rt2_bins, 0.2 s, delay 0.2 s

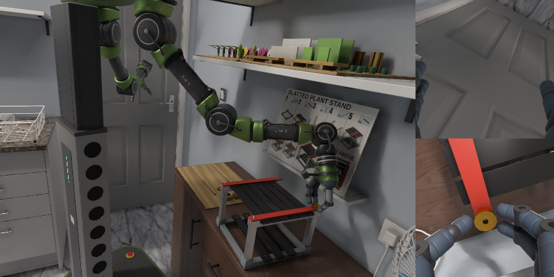R 384 -774 1009, 4 8 -100, 53 84 9, 27, tips 0 -23 145, 12 22 146, -12 22 147. L 532 684 1111, 33 34 -88, -94 6 -33, 126, tips 0 75 145, 12 -74 147, -12 -74 147. Base. Camera -440 -1066 1471, 66 68 -32, 73 -67 8

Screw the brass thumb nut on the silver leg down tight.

0 128 128 128 128 128 174 214 128 127 128 128 128 128 128 128 128 128 128 128 128 128 128 0 128 128 128 128 128 128 128 128 128 128 128 128
